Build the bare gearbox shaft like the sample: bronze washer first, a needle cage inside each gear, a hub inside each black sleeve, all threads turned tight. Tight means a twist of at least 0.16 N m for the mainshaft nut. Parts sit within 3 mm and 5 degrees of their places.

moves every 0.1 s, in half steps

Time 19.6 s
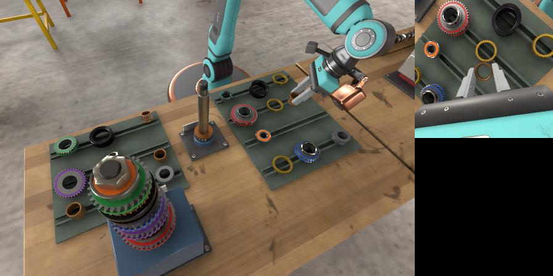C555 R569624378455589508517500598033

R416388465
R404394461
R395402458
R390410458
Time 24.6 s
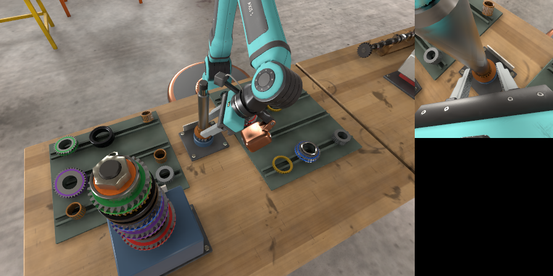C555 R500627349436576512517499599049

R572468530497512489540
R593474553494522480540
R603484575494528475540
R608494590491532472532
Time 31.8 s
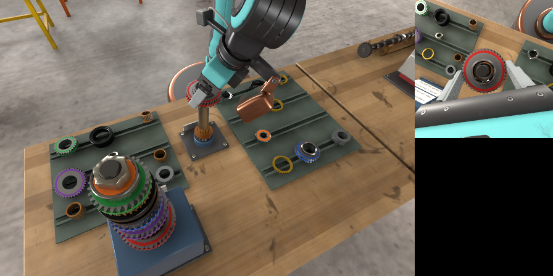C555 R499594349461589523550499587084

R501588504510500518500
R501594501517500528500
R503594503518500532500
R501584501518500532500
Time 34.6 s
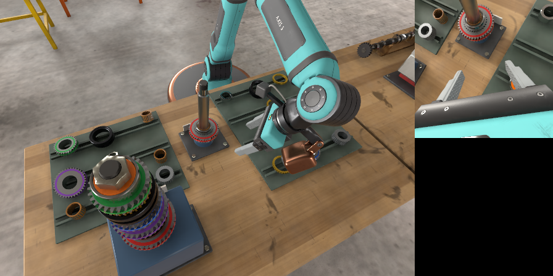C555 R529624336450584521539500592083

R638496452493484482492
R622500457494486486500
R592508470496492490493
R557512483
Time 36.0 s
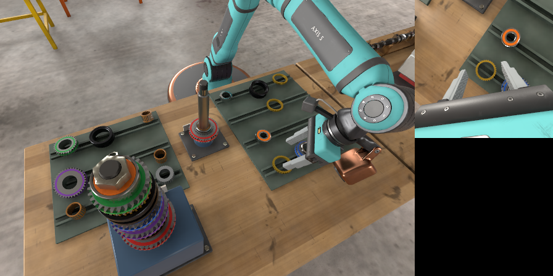C555 R554626326456589514530500596068

hold
hold
R497518503
R494538503497500500500
R494556503
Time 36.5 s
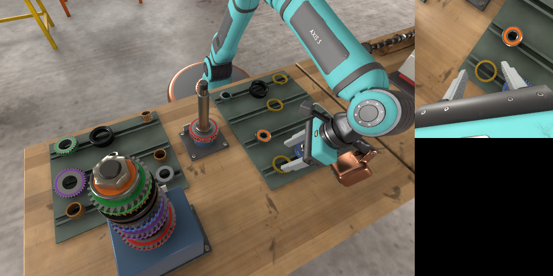C555 R554629326456589514530500596068

R496556501
R499544501
R500532500
hold
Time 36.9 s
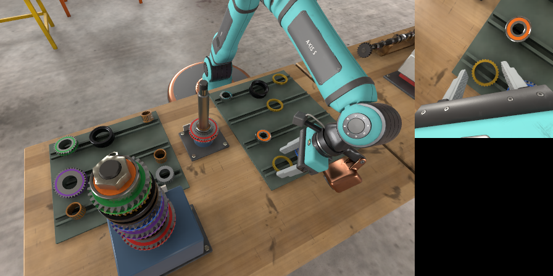C555 R553638326456589513530501596068

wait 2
R500498503
hold
R500498503500500500495
hold
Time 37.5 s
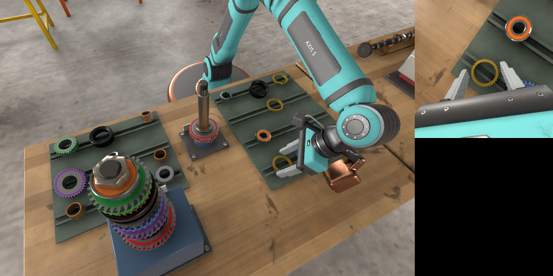C555 R553638326456589513530501596063

R499498501500500500495
hold
R499498501500500500495
hold
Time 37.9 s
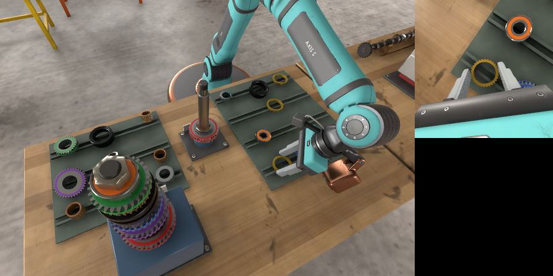C555 R553638326456589513530501596055

R500496503500500500495
hold
R500492503500500500495
R499474501
R493448501
R483416503
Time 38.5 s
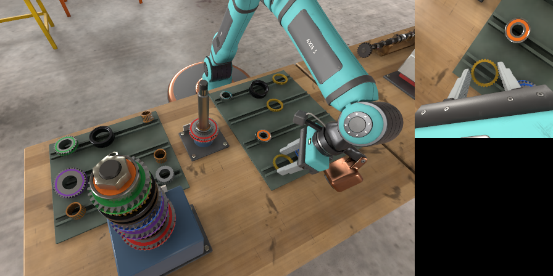C555 R553636326456589513530501596055

R470396507500502500500
R452384514
R436380519
R424380526500502500500
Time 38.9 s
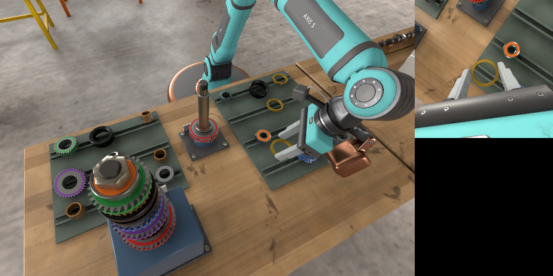C555 R547619328457589513530501595055

R418384531
R414390538501504501500
R411396541
R405402547
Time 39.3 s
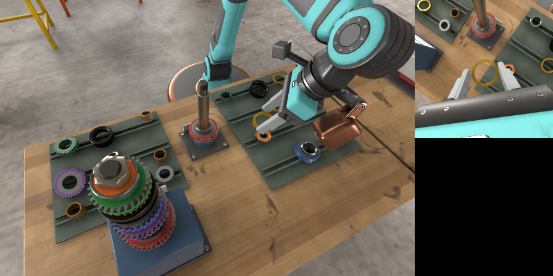C555 R531597334457589514532500595055

R400410550500502500500
R393420554
R388434555500504500500
R395454551
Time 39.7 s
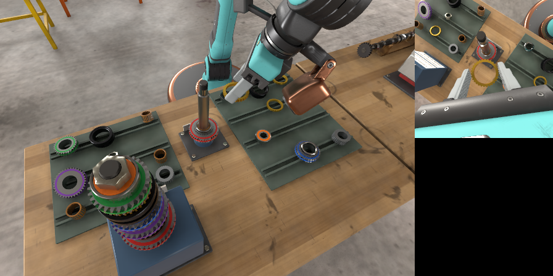C555 R513583343458589515533500594055

R408474544
R434492533
R455500523
R477502514
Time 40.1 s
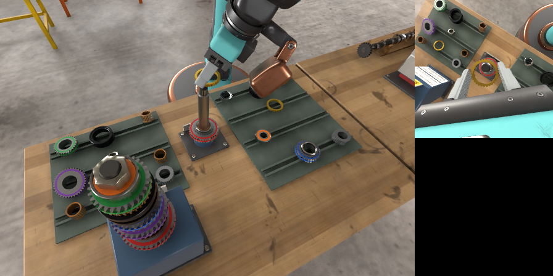C555 R499581349458589515534500594055

hold
R500498503
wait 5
R503498503
hold
hold
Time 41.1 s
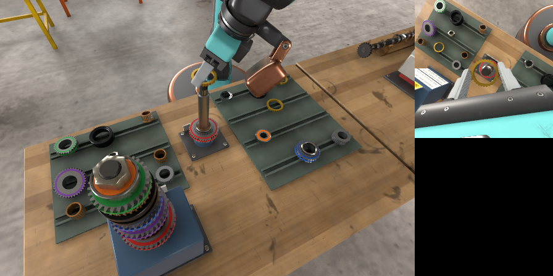C555 R498581349457589516534500594055

R503514503
R503532503499500499500
R503550503
R501558504
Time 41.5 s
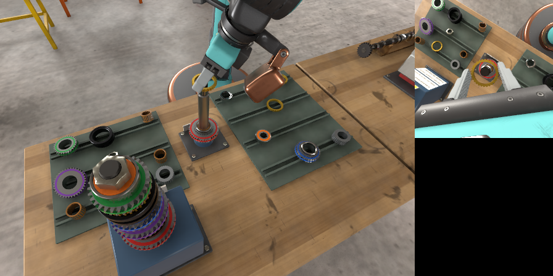C555 R498586349458589515534500594055

R500566503
R500574503501500504500
R501584501504500513500
R503592503507500521500
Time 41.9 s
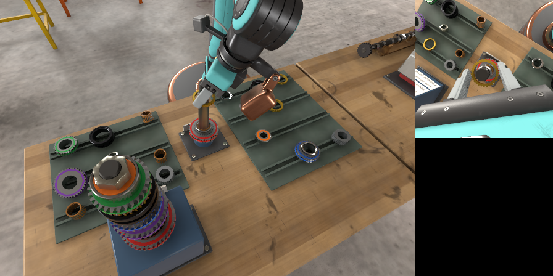C555 R498599349456588516534500594055

R503596503510500527500
R503594503509500528500
R503584503507500524500
R503570503506500520500
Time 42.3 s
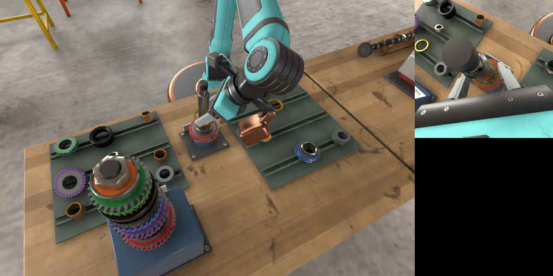C555 R498616349442579521534500594055

R500552503
R500536503503500506500
R500520503
hold
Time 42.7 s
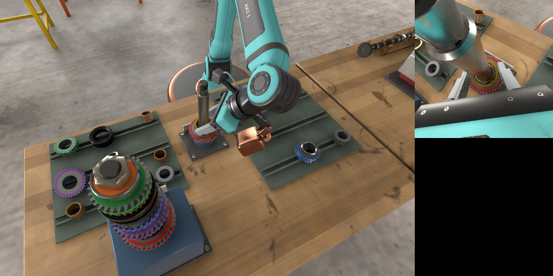C555 R498624349438575523534500594055

R501502501
R501498501499500499504
hold
hold
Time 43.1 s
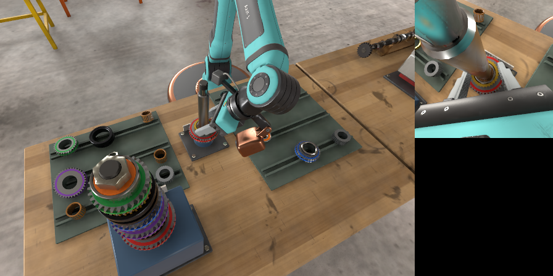C555 R498624349438575522534500594055

hold
hold
R503498503500500500516
hold
hold
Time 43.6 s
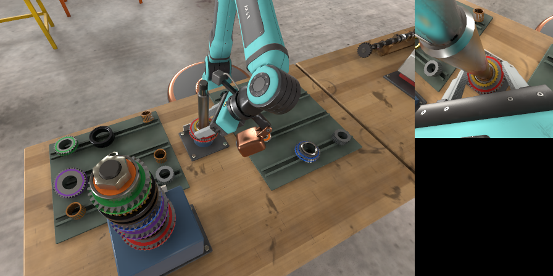C555 R498624349438575522534500594071

hold
R513492499
R535482493
R566474490499498499500
R596470491499498496500
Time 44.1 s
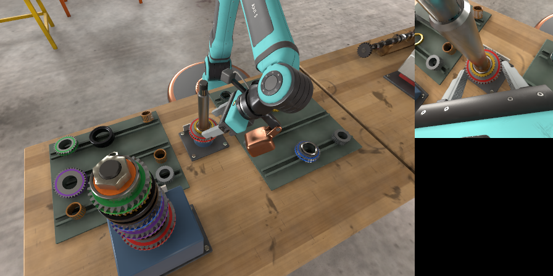C555 R503622348438576522534500594071

R620472495497498492495
R639478502496500490500
R649486510496500487500
R653492517496498487500
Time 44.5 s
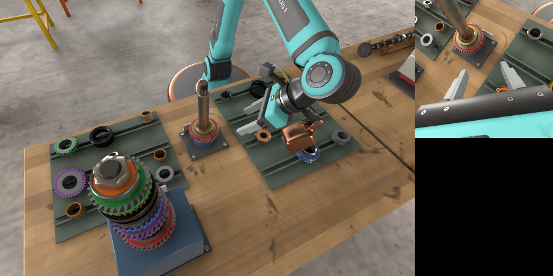C555 R529619348443580520533500594066

R654498518496498484500
R654500518496498484500
R654504515496498484497
R653506514496498484497
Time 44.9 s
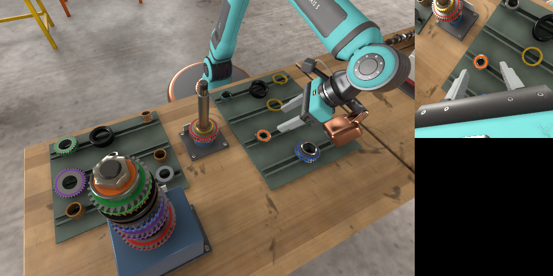C555 R553619350449584517532500595063

R654508509496498484500
R654508507496500484500
R656510502494500486500
R654514498496500487500
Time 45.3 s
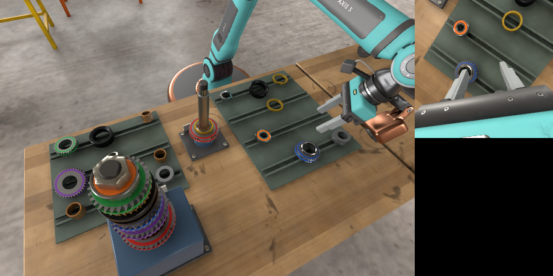C555 R580620351456589514531500595063

R639516497497498489500
R613520494497498492500
R575520496
R540516497
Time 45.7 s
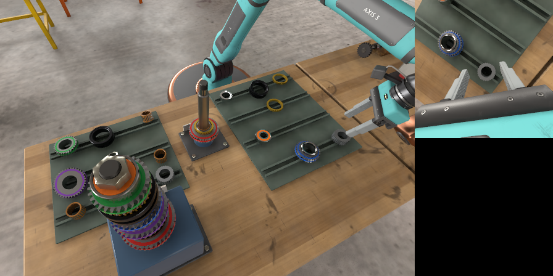C555 R602624350460591512530501595063

R514508500
R503502500
hold
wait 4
R496498501
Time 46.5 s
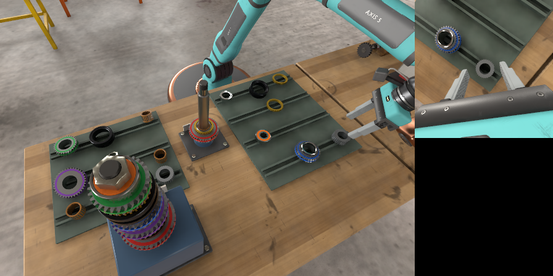C555 R603625350460591512530501595063

R494498500
hold
hold
hold
R497518500
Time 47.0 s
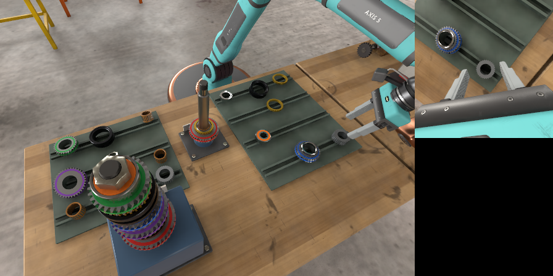C555 R603625349460591512530501595063

R497538500
R497556500
R497556500
R499544501
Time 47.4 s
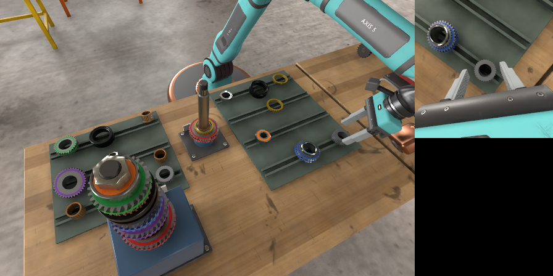C555 R603632349460591512530501595063

R499530501
R499514501
hold
hold
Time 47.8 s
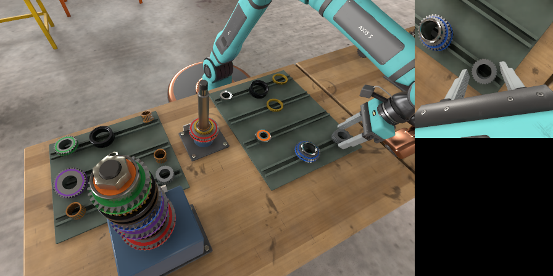C555 R603638349460591512530501595063

hold
R497496503501500499492
hold
R499498501500500500492
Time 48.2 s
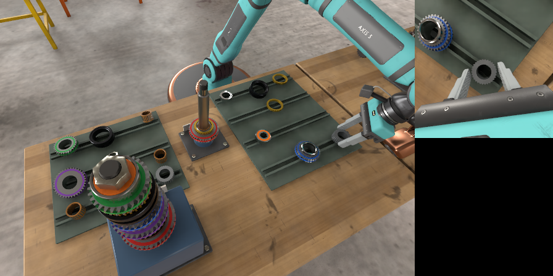C555 R603638349461591512530500595048

R497498500
R497498500500500500492
hold
R497494500499500499492
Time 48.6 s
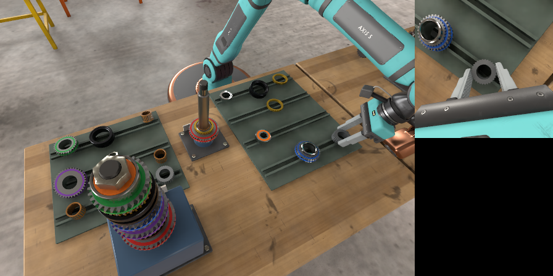C555 R603638349461591512530500595047

R494480500
R487460501
R470432501500500500500
R446412500
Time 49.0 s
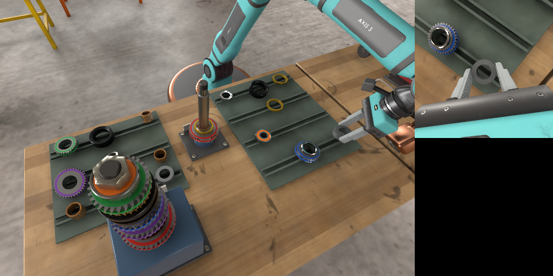C555 R600631349461591512530500595047

R418398497
R394396499
R378400500500498500500
R370408500
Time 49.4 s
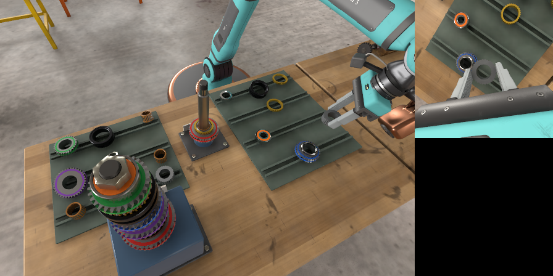C555 R582614349461591512529500596047

R367414500
R366418502500498503500
R364422503
R361424503
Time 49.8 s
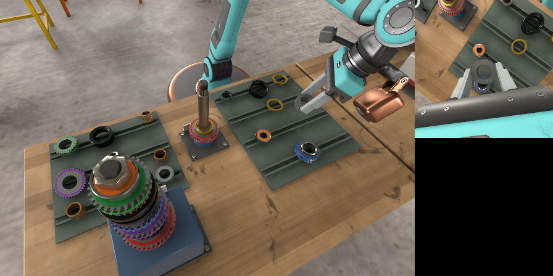C555 R562601349461591511528500596047

R359428503500498500500
R356430503
R356434503500496500500
R354438502
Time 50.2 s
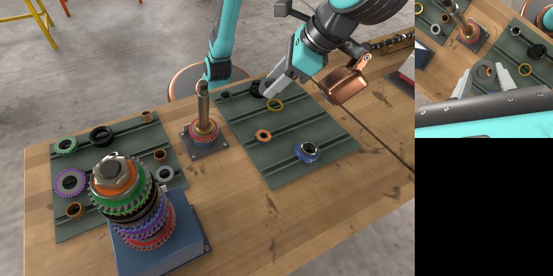C555 R533588349461592511527500596047

R354444502
R354452499500498503500
R364464498
R380476499
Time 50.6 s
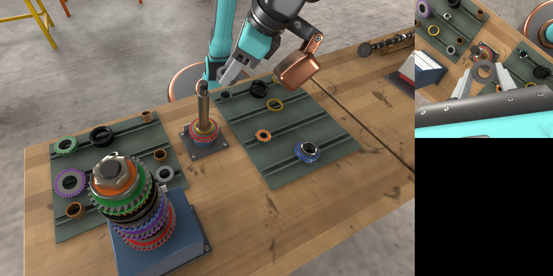C555 R509581349461591511526500597047

R409490500
R441498503
R470500501
hold
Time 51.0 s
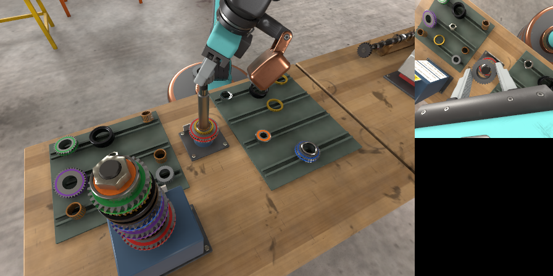C555 R498581349460591511526500597047

hold
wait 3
R504496504
hold
R506496506
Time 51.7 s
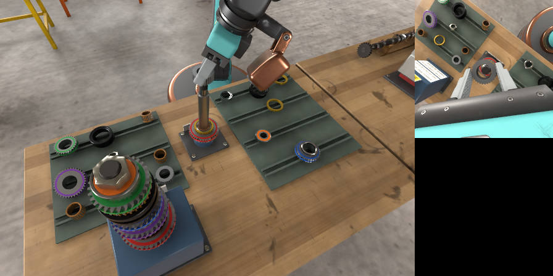C555 R498581349460591511526500597047

hold
R503496503
hold
hold
R501514501500500503500
